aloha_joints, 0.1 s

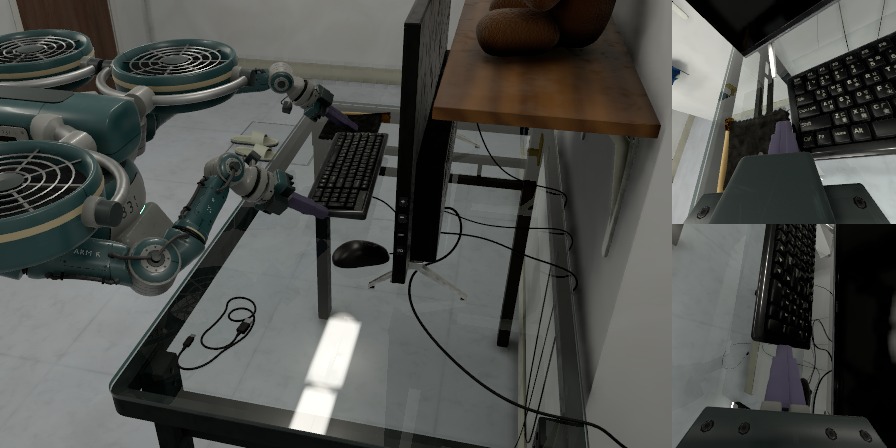R joints 66 -16 -64 78 21 -73 154, 424 208 42, 64 50 -58, 66 3 75, 0. L joints 77 90 -74 71 80 -44 -23, 399 617 46, 68 35 -64, 5 -90 -44, 0. Torso joints 308. Camera 720 -861 713, -20 82 -53, 97 24 -1
[1.352, 1.575, -1.289, 1.235, 1.399, -0.764, -0.408, 0.00, 1.151, -0.288, -1.123, 1.360, 0.375, -1.270, 2.687, 0.00, 0.308]

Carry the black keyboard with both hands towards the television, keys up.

[1.379, 1.436, -1.269, 1.144, 1.335, -0.797, -0.367, 0.01, 1.223, -0.279, -1.104, 1.166, 0.502, -1.077, 2.570, 0.00, 0.309]
